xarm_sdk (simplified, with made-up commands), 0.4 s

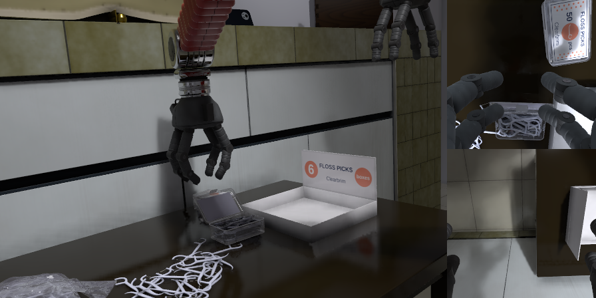R 510 14 296, 0 0 -100, 0 100 0, 126, tips 18 -74 147, 18 74 147, -18 74 147, -18 -74 147. L 704 398 98, 0 0 -100, -2 -100 0, 35, tips 18 26 147, 18 -25 146, -18 -25 146, -18 26 146. Camera 61 794 260, 81 -57 -15, -58 -81 -8
right.set_servo_cartesian([510.3, 13.7, 295.8, 180.0, 0.0, -180.0])
right.set_gripper_position(850)
right.move_thumb(18.4, -73.8, 146.7)
right.move_index(18.4, 73.6, 146.7)
right.move_middle(-18.4, 73.6, 146.7)
right.move_ring(-18.4, -73.6, 146.7)
left.set_servo_cartesian([703.7, 398.4, 98.5, 180.0, -0.1, -0.9])
left.set_gripper_position(238)
left.move_thumb(18.4, 25.9, 146.5)
left.move_index(18.4, -25.5, 146.1)
left.move_middle(-18.4, -25.5, 146.1)
left.move_ring(-18.4, 25.8, 146.4)

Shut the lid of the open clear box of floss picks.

right.set_servo_cartesian([510.6, 13.4, 294.9, 180.0, -0.1, -180.0])
left.set_servo_cartesian([711.4, 396.5, 55.4, 180.0, -0.2, -1.0])
left.set_gripper_position(242)
left.move_thumb(18.4, 26.3, 146.2)
left.move_index(18.4, -25.8, 146.2)
left.move_middle(-18.4, -25.8, 146.2)
left.move_ring(-18.4, 25.7, 146.4)
